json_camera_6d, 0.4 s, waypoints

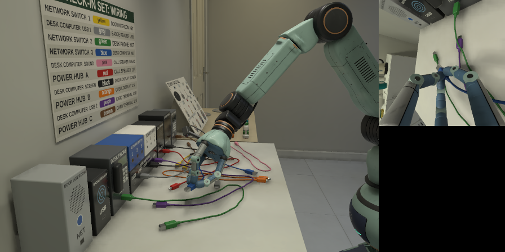R 14 139 775, -48 76 -43, 44 64 63, 3, tips 0 -2 143, 14 3 146, -12 4 146. Base. Camera 381, -1 -98 -22
{"arm": {"position": [0.014, 0.139, 0.775], "rotation": [-0.758, -0.112, 0.642, 0.440, 0.638, 0.632], "gripper": 0.003, "thumb": [0.000, -0.002, 0.143], "index": [0.014, 0.003, 0.146], "middle": [-0.012, 0.004, 0.146]}, "base": [0.000, 0.000, 0.000]}

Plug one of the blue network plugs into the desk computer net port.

{"arm": {"position": [-0.040, 0.144, 0.820], "rotation": [-0.388, -0.200, 0.900, 0.671, 0.609, 0.424], "gripper": 0.000, "thumb": [0.000, 0.003, 0.140], "index": [-0.003, -0.002, 0.137], "middle": [0.006, -0.003, 0.136]}, "base": [0.000, 0.000, 0.000]}
